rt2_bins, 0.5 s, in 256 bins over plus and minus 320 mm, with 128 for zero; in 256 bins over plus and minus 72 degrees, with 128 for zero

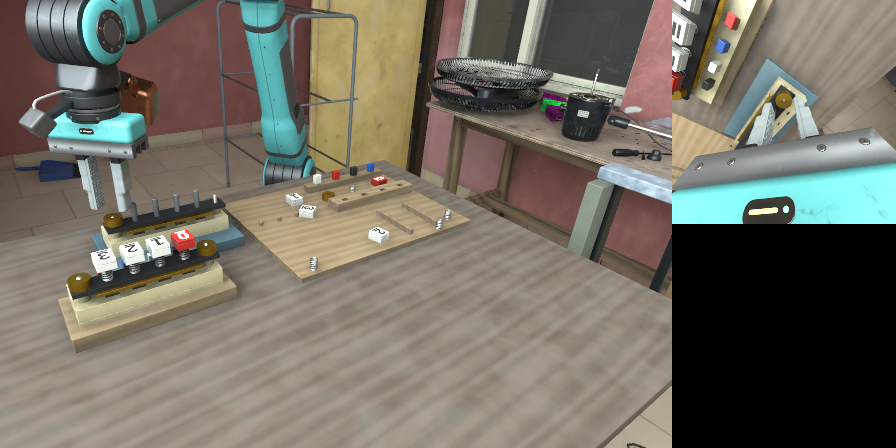R 395 -693 100, -1 0 -100, -82 -57 0, 29. Camera 1017 -971 402, -55 69 -47, 77 64 5

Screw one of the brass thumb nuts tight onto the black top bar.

0 128 128 129 128 128 216 188
